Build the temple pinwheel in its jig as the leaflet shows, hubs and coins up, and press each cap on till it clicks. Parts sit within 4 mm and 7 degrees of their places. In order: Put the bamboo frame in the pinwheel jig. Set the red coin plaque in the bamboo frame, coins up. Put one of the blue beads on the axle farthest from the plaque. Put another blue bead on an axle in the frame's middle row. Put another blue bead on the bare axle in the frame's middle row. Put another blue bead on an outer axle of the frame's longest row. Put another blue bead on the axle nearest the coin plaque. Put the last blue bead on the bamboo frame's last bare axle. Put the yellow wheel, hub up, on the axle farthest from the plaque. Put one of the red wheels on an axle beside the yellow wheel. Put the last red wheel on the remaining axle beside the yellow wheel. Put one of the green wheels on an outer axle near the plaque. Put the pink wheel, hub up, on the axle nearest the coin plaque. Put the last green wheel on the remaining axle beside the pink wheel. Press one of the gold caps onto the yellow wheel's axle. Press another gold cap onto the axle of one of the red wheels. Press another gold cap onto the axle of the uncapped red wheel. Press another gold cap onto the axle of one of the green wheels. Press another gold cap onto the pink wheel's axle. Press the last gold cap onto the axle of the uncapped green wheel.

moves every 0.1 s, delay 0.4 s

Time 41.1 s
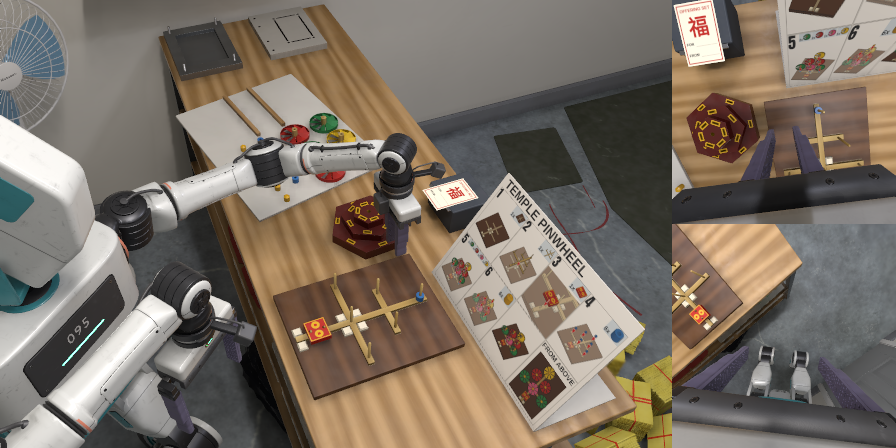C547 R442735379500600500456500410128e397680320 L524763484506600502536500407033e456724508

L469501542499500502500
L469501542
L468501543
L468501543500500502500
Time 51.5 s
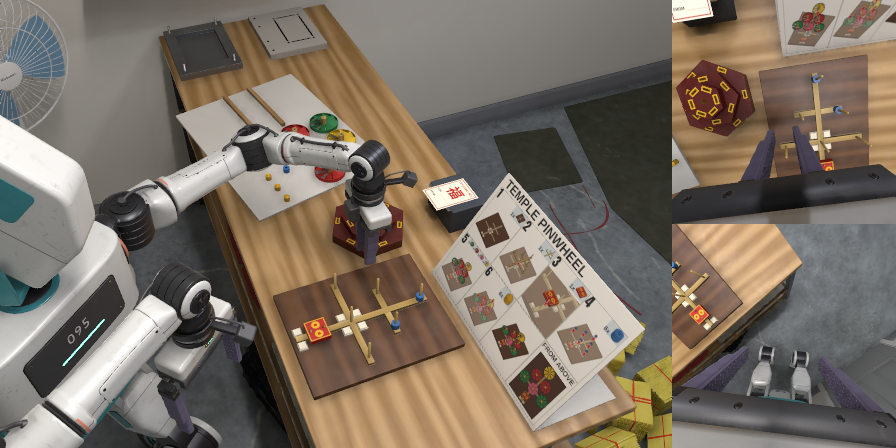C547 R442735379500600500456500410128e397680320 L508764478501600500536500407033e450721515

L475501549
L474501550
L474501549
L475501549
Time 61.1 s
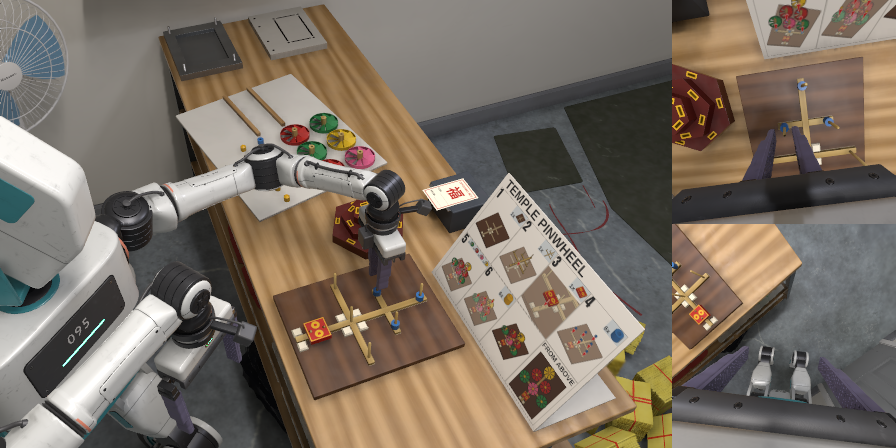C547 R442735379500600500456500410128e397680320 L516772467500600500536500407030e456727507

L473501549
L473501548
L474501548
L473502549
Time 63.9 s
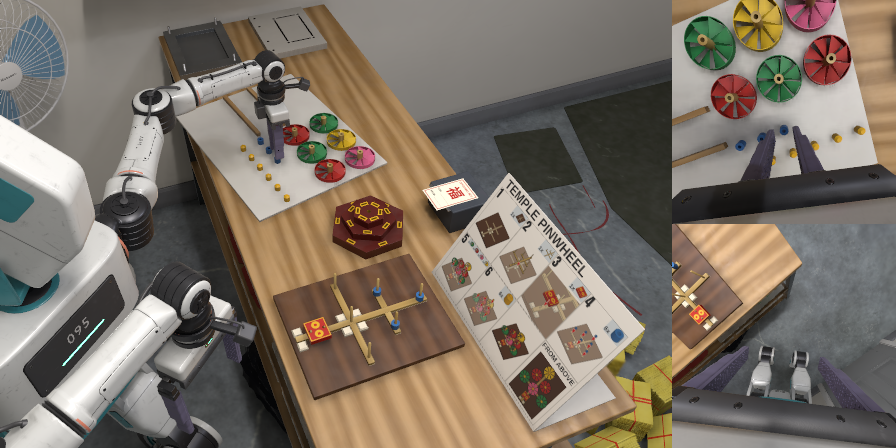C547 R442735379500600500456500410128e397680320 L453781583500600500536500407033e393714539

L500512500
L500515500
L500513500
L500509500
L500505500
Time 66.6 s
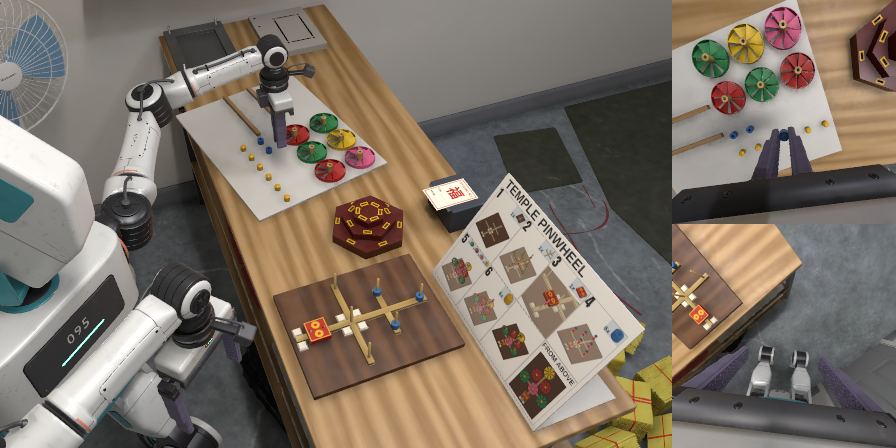C547 R442735379500600500456500410128e397680320 L458764570500600501536501407016e391710539

L519501449
L519500449
L519500449
L519500449
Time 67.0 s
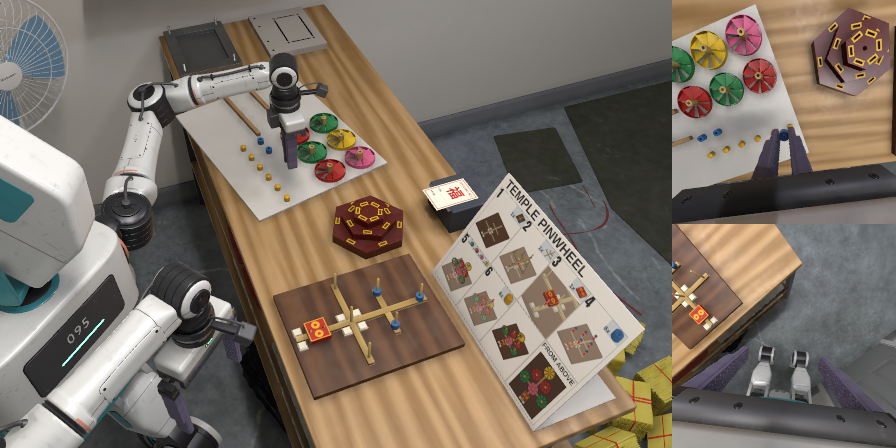C547 R442735379500600500456500410128e397680320 L466763547500600501536501407016e393710539

L519500450
L518500450
L518500449
L519500449
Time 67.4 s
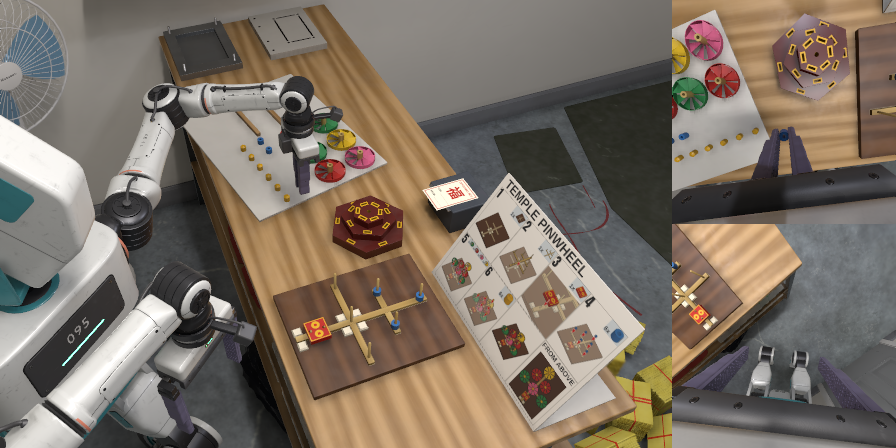C547 R442735379500600500456500410128e397680320 L474763525500600501536501407016e401711538

L519500450
L519500450
L519500450
L518500449
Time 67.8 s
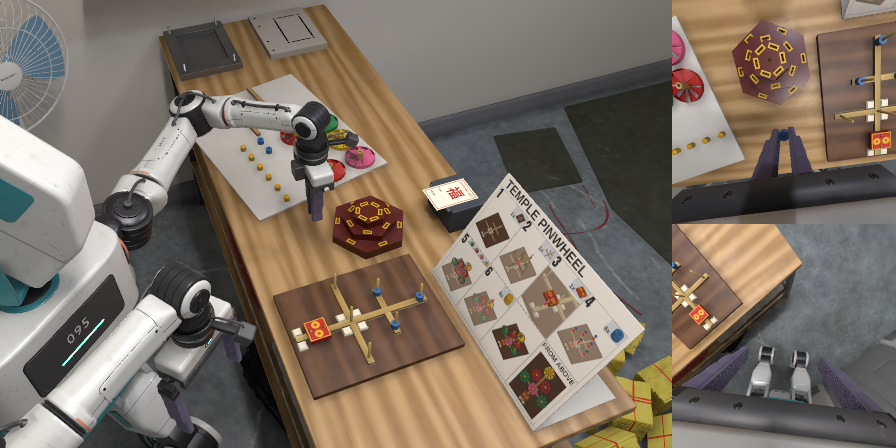C547 R442735379500600500456500410128e397680320 L482763503500600501536501407016e415714536

L518500449
L519500450e539508468
L519500450
L519500449e532498465
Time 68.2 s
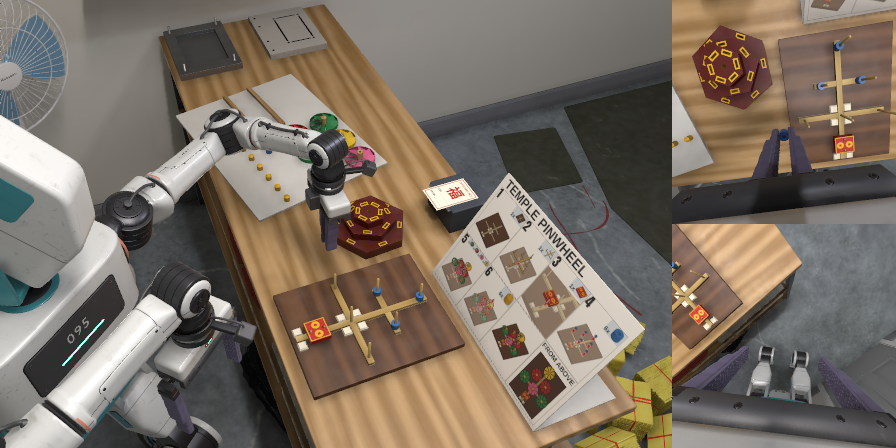C547 R442735379500600500456500410128e397680320 L490763481500600500536500407016e434720528

L518501449e528491465
L519500451e525487465
Re502502499 L518501454e521488465
Re501503499 L516503458e517488467
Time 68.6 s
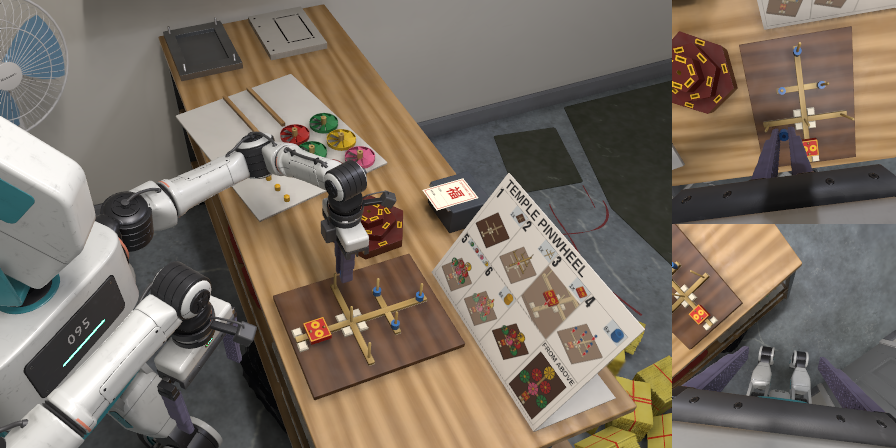C547 R442735379500600500456500410128e397680320 L498763458499600500536500407016e452724513

L513507465e512494473
L510511472e509501478
L507515482e505505487
L504516491e503505493
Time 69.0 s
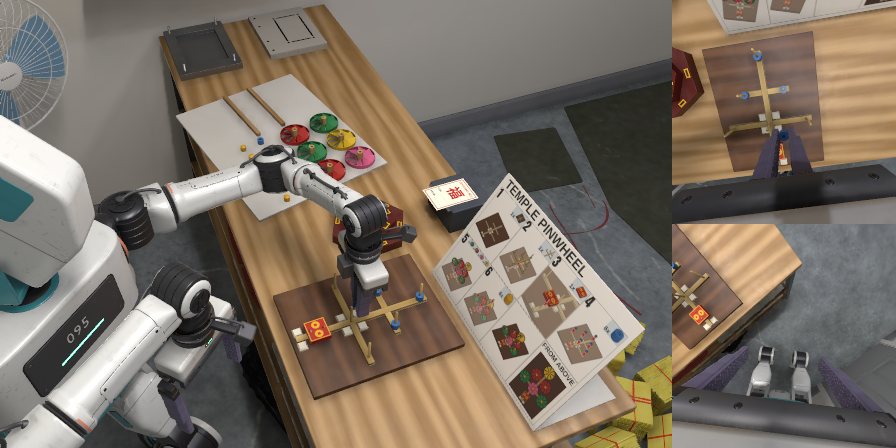C547 R442735379500600500456500410128e397680320 L506763437499600500536501407016e463719496

L501510497
hold
hold
L500500500
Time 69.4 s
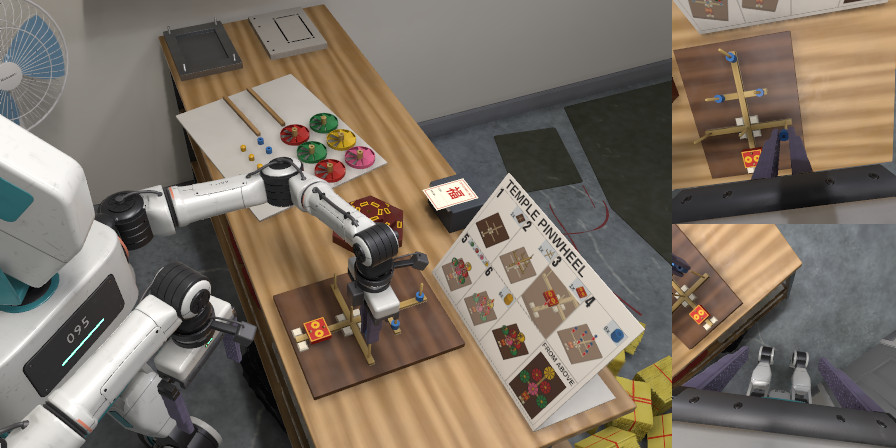C547 R442735379500600500456500410128e397680320 L510768427500600500536500407016e467719486

L500501500
L500503500
L500505500
L500506500
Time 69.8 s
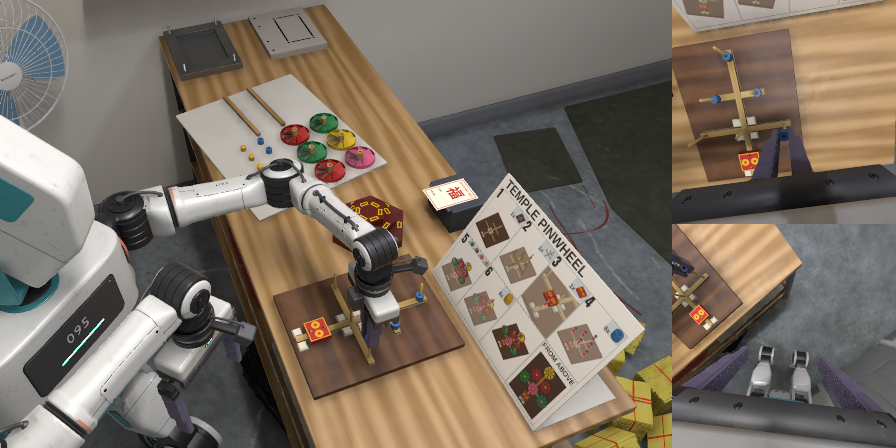C547 R442735379500600500456500410128e397680320 L510770426500600500536500407016e467720486

L500508500
L500513500
L500518500
L500521500
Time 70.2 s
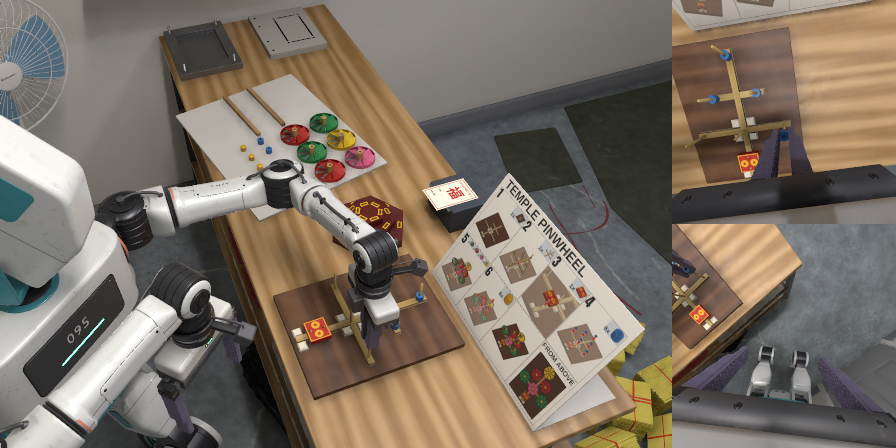C547 R442735379500600500456500410128e397680320 L510772426500600500536500407016e467720486

L500522499
L500518500
L500512500500500500514
L500506500
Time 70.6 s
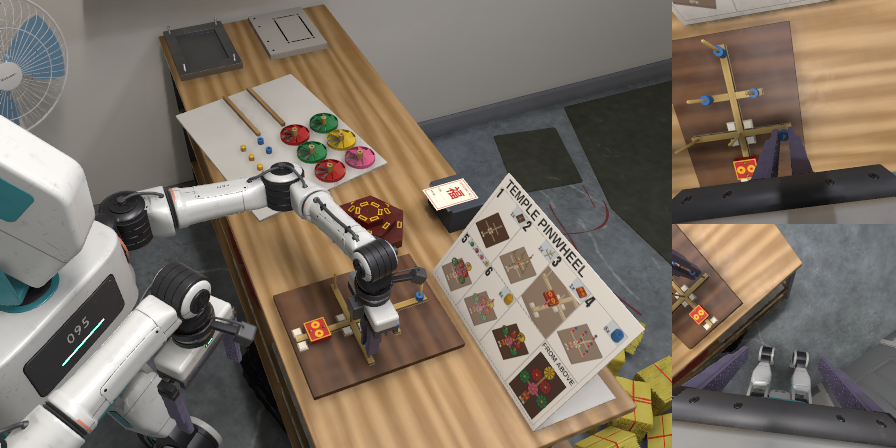C547 R442735379500600500456500410128e397680320 L510778426500600500536500407016e467722487

hold
hold
hold
hold
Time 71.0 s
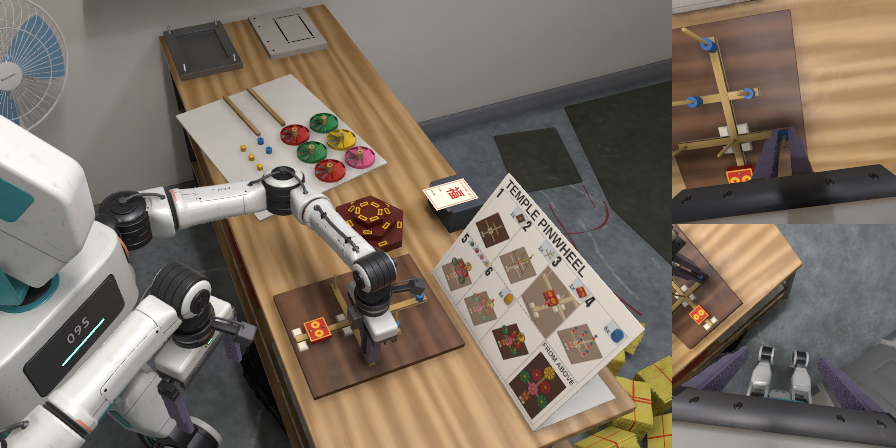C547 R442735379500600500456500410128e397680320 L510785426500600500536500407016e467726487

hold
hold
hold
hold
L500492500
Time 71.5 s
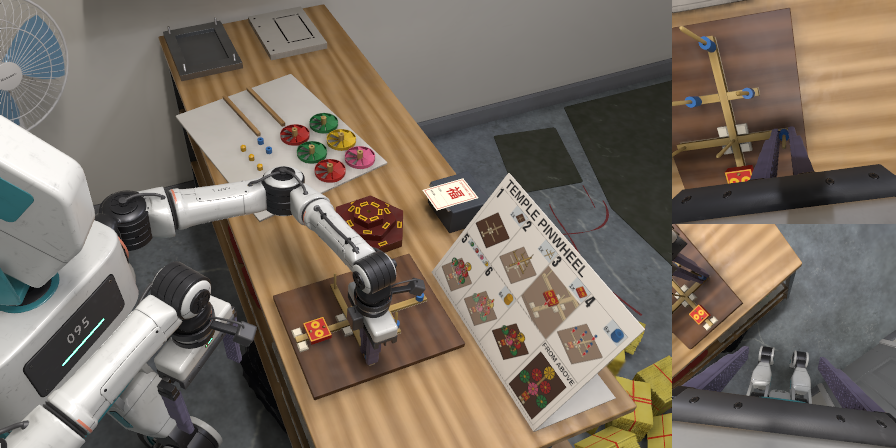C547 R442735379500600500456500410128e397680320 L510785426500600500536500407028e467726487

L500481500
L500466499
Re499500500 L499456502500500500503e501480497
L495459511
L491469523
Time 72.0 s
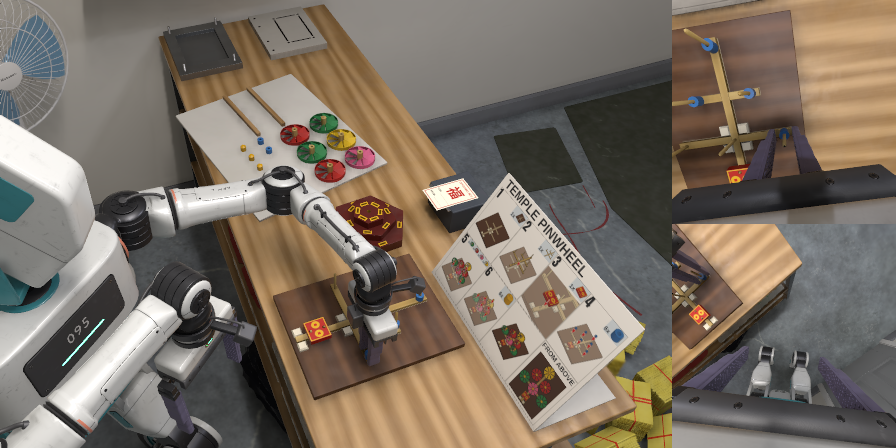C547 R442735379500600500456500410128e397680320 L510783426500600500536500407030e467725487

L486483536
L483495547
L481501551
L480501552
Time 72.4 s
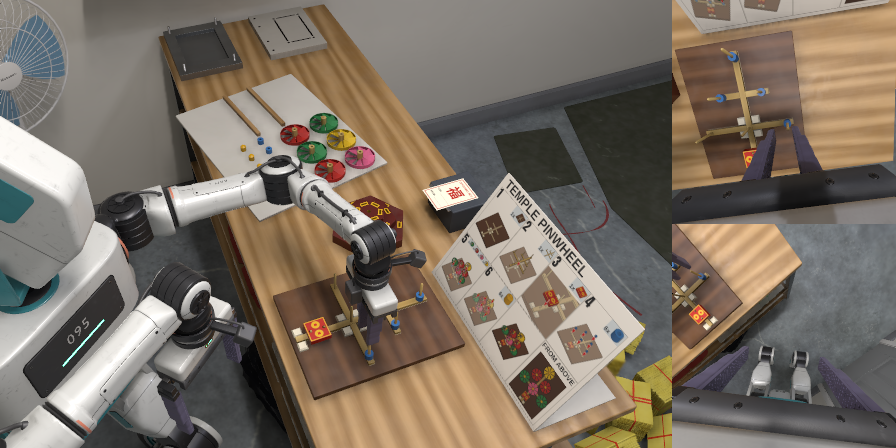C547 R442735379500600500456500410128e397680320 L508766429500600500536500407033e467719488

L480500552
L480501551
L480501551
L480501551
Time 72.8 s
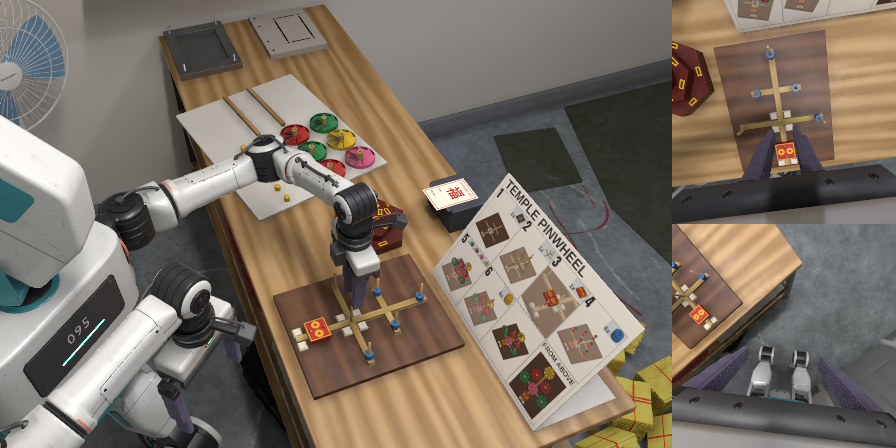C547 R442735379500600500456500410128e397680320 L501763450501600500536499407033e459719504

L480501551
L480501552
L480501552
L480501551e461501518
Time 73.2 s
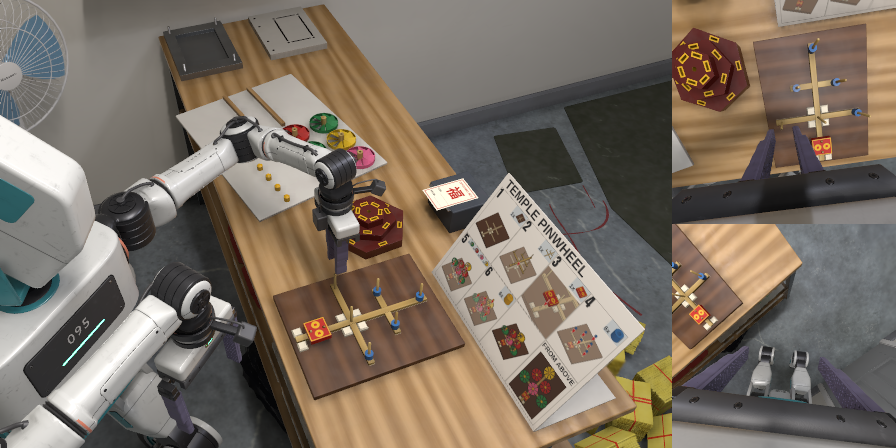C547 R442735379500600500456500410128e397680320 L492763472501600499536499407033e444719521

L480501551e462503514
L480501551
L480501551e463493508
L480501551e462485506
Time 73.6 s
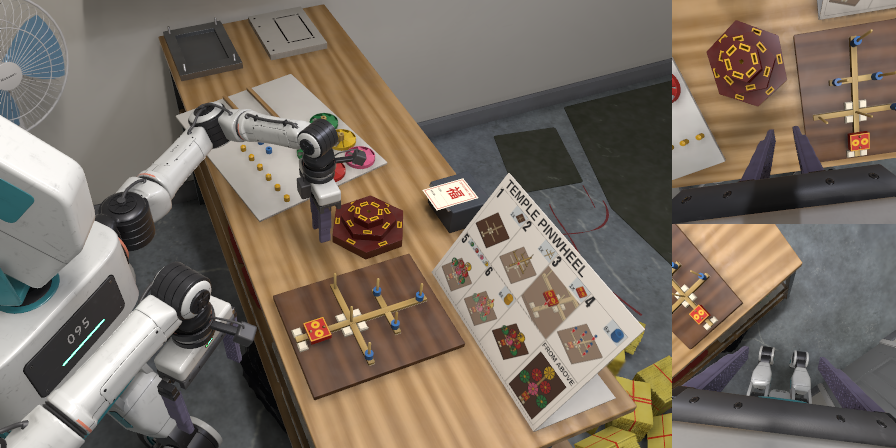C547 R442735379500600500456500410128e397680320 L484764495500600500536499407033e425719533

L481501551e465480503
L481501552e469484501
L480500552e474492500
L480500551e480498500
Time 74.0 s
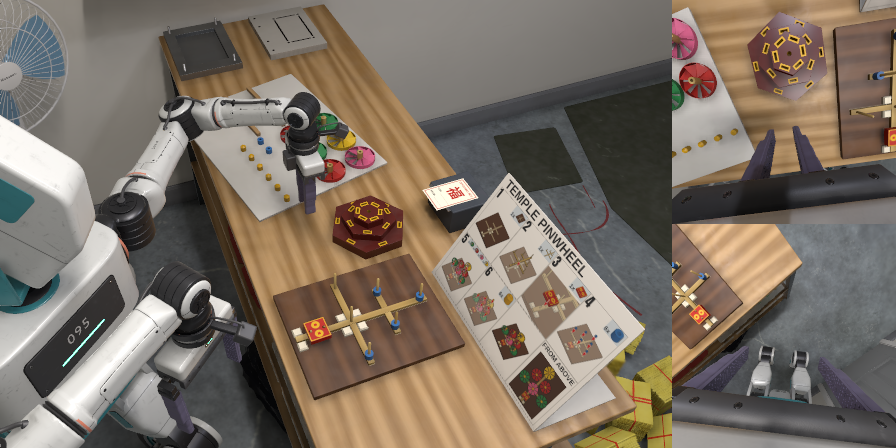C547 R442735379500600500456500410128e397680320 L475764518500600499536499407033e408719538

L481501551
L480502551
L480501552
L480501552
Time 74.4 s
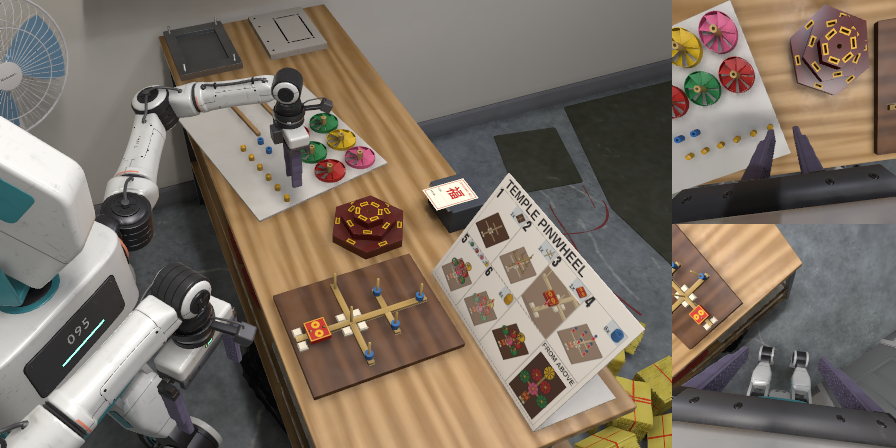C547 R442735379500600500456500410128e397680320 L467765540500600499536500407033e394712539

L481503551
L481505550
L483510545
L485515540
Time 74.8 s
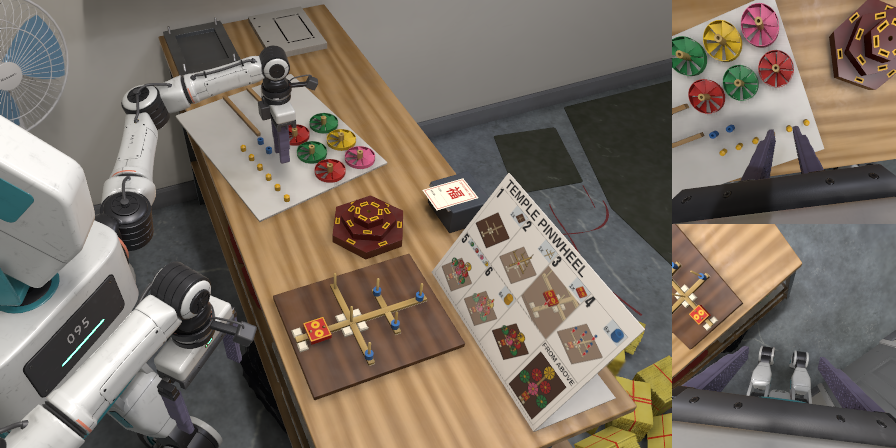C547 R442735379500600500456500410128e397680320 L458765563500600499536499407033e389712539

L489523533
L491530526
L496528515
L499521506
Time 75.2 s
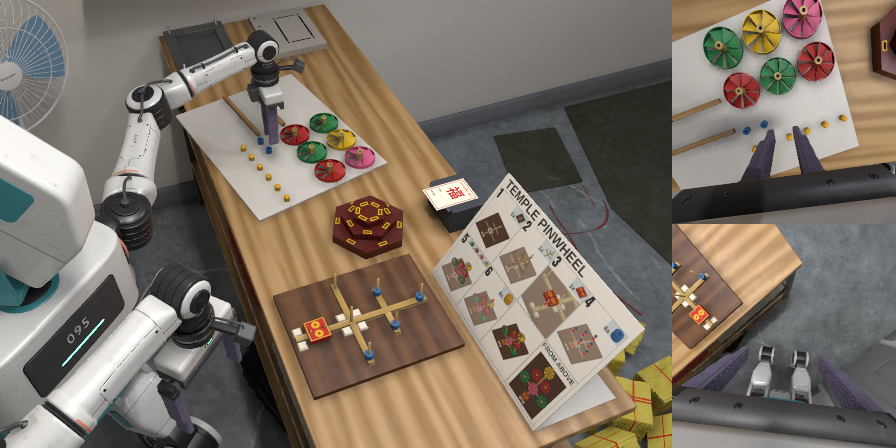C547 R442735379500600500456500410128e397680320 L450768584500600499536499407033e391712539

L500511502
hold
hold
hold
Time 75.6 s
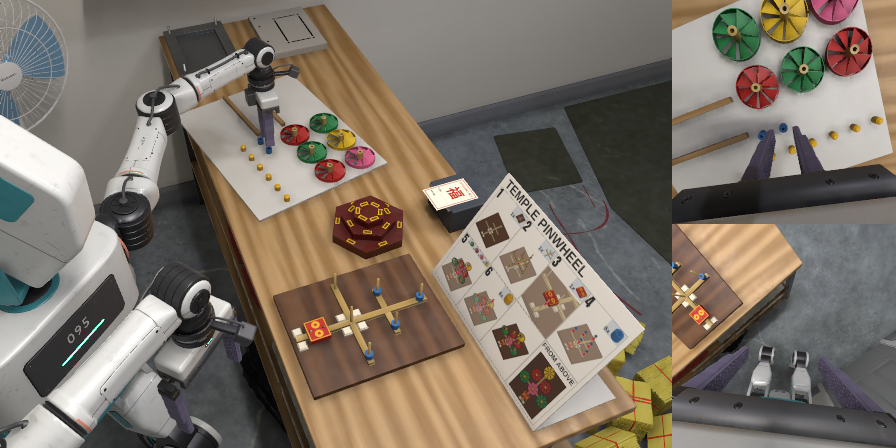C547 R442735379500600500456500410128e397680320 L447780593500600499536500407033e395715539

L501503500
L500507500
L500512500
L500515500
L500513500
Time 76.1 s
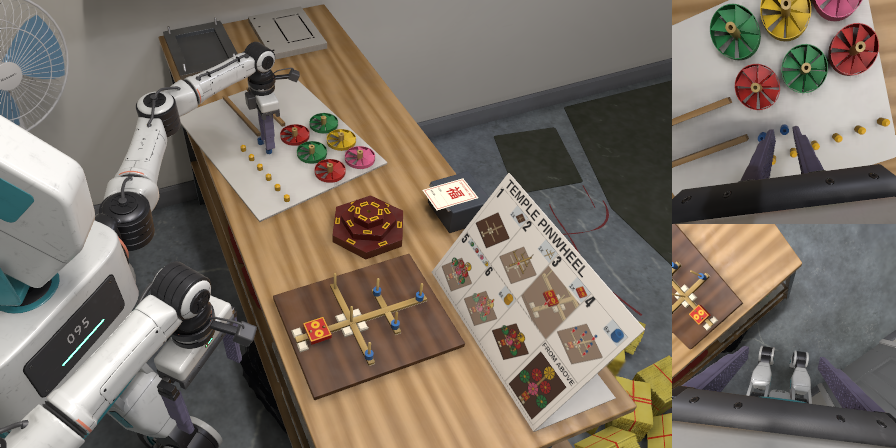C547 R442735379500600500456500410128e397680320 L447781593500600500536500407033e395716539

L500509500
L500505500
hold
hold
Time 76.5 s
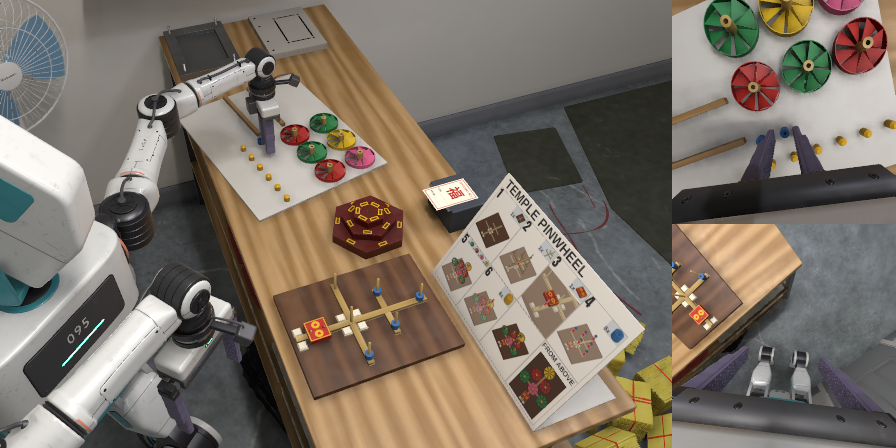C547 R442735379500600500456500410128e397680320 L447786593500600500536500407033e395718539

L500500500500500500467
hold
hold
hold
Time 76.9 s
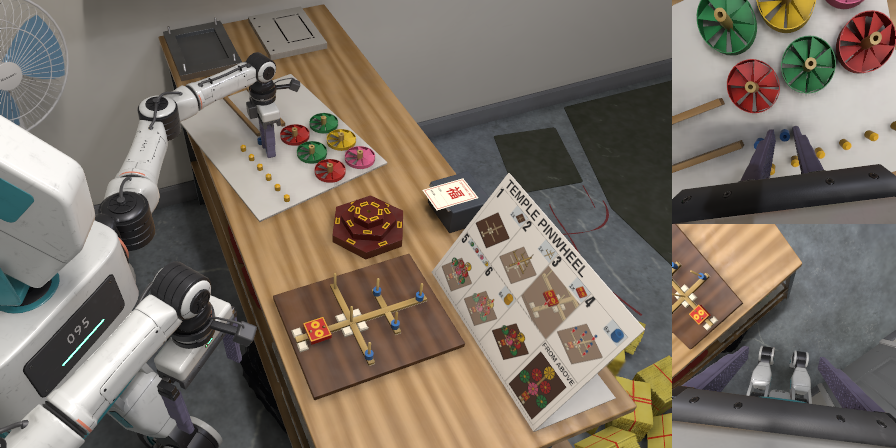C547 R442735379500600500456500410128e397680320 L447789593500600500536500407033e395719539

hold
hold
hold
hold
L500492500
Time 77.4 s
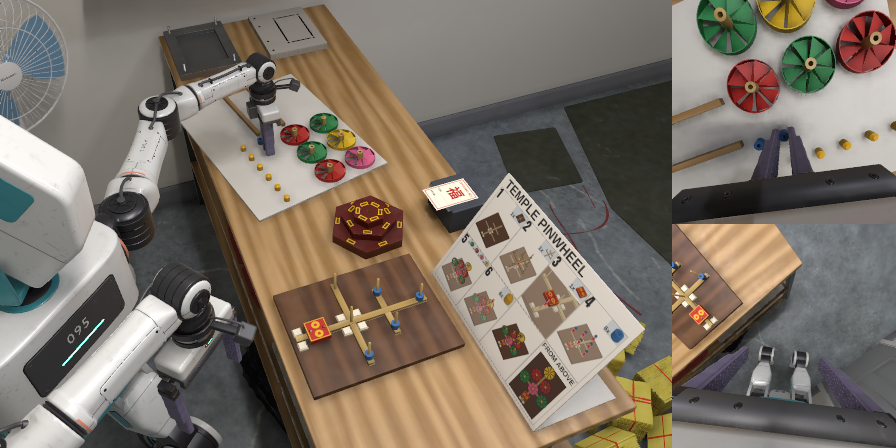C547 R442735379500600500456500410128e397680320 L447789593500600500536500407016e395719539

L500482499
L500468498
L502457495
L506455485
L510461474
L514473462
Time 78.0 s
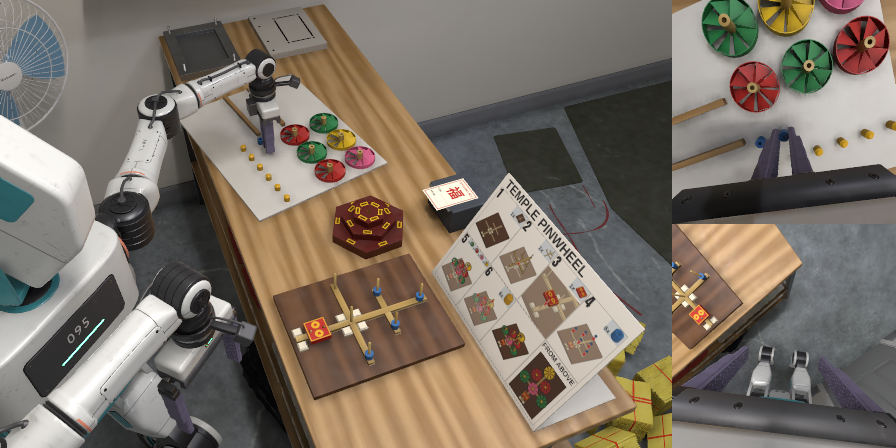C547 R442735379500600500456500410128e397680320 L447785593500600500536500407016e395718539

L517486454
L519495450
L519499449e494499499
L519500449e499494499
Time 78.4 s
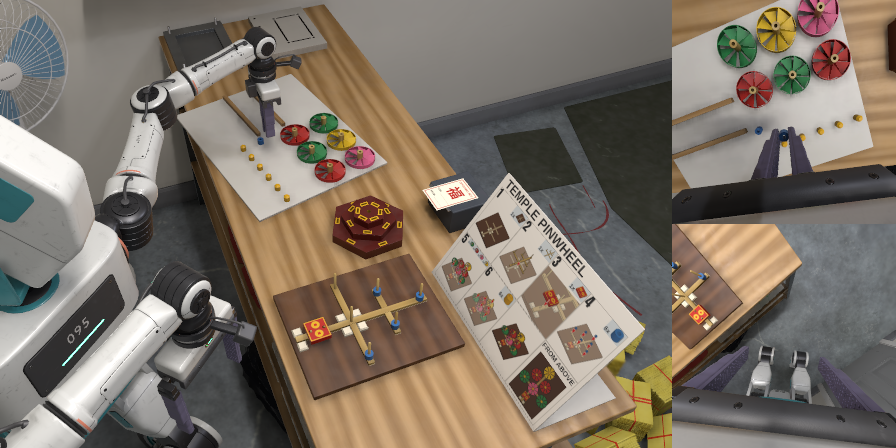C547 R442735379500600500456500410128e397680320 L449767587500600501536501407016e393711539

L520500449e503493499
L520501448
L520501448
L520500449
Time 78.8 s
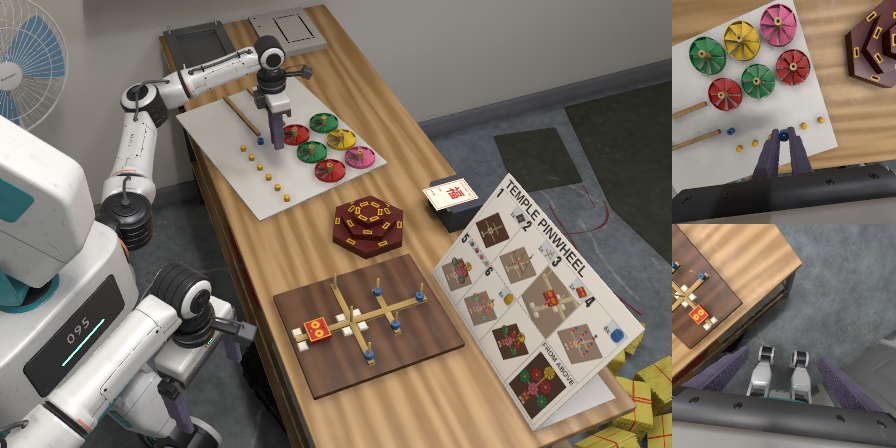C547 R442735379500600500456500410128e397680320 L457763566500600501536501407016e389710538

L520501449
L520501449
L519500450
L519500450
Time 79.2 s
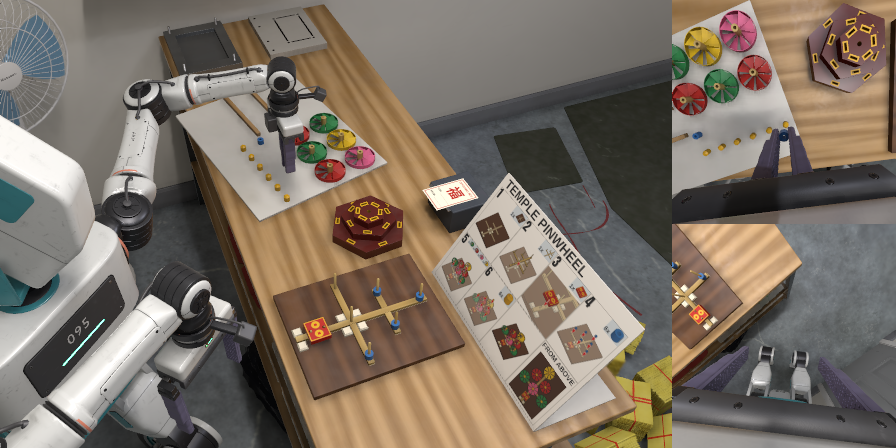C547 R442735379500600500456500410128e397680320 L465763544500600501536501407016e392708538

L519500450
L519500450
L520500450
L520500450
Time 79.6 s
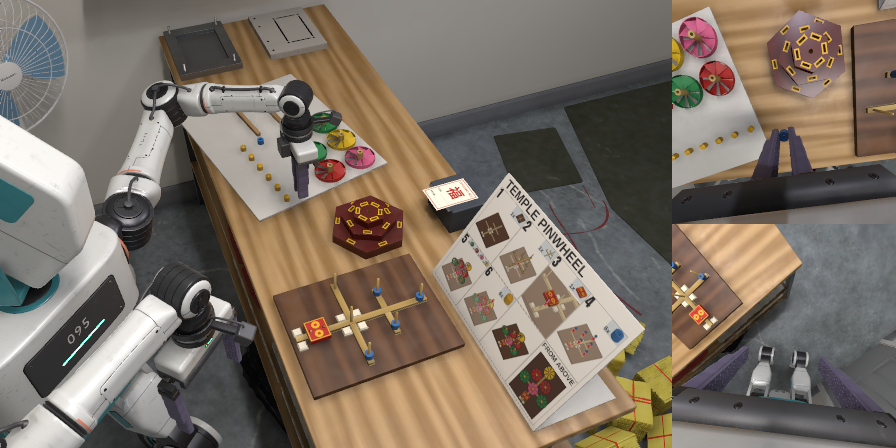C547 R442735379500600500456500410128e397680320 L474763522500600501536501407016e402709538

L519500450
L519500450
L520500450
L520500450e543513471
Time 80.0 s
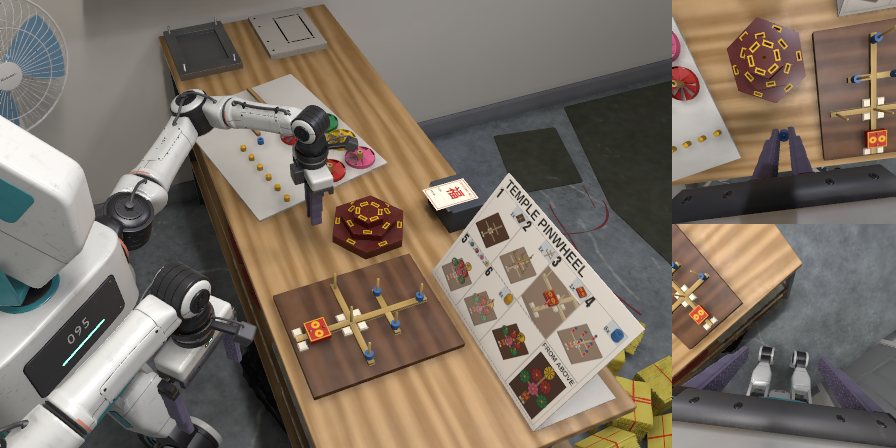C547 R442735379500600500456500410128e397680320 L482763500500600500536500407016e418713535

L519501451
L518501453
L516503458e528501470
L513507465e519495478
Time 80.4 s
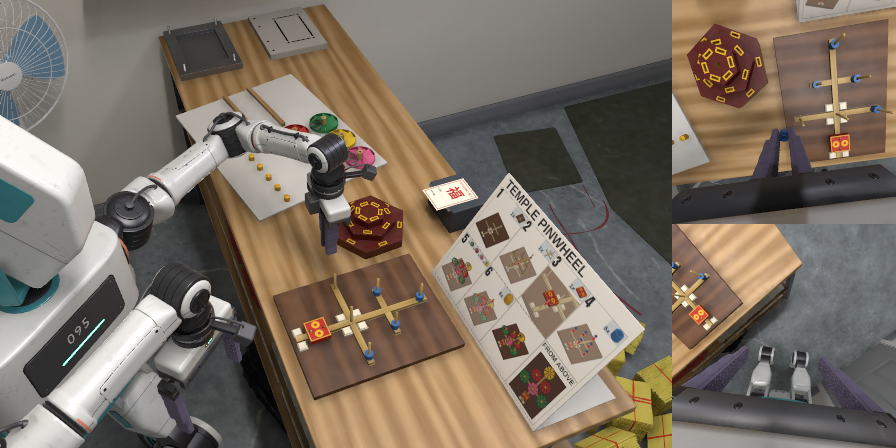C547 R442735379500600500456500410128e397680320 L490763478500600500536500407016e439722525

L511511472
L507515482
L503516491
L501510497
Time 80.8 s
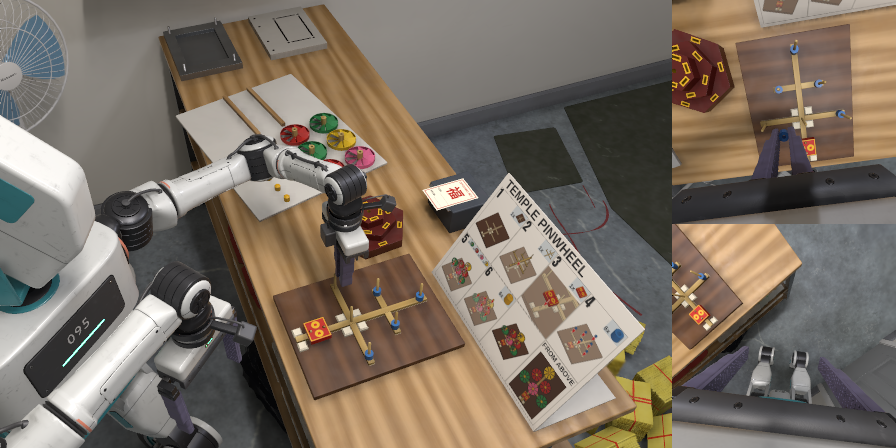C547 R442735379500600500456500410128e397680320 L498764457499600500536501407016e454725510

hold
hold
L500503500
L500506499
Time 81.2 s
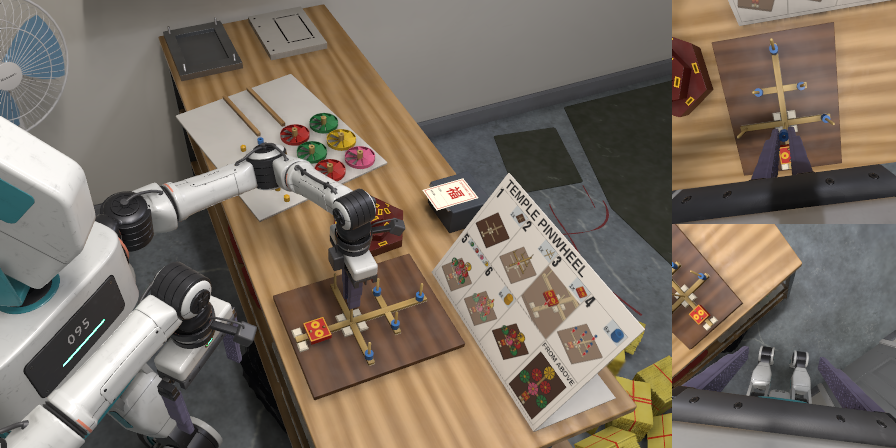C547 R442735379500600500456500410128e397680320 L501770449500600500536500407016e458725505

L500507499
L500508499
L500512500
L500517500
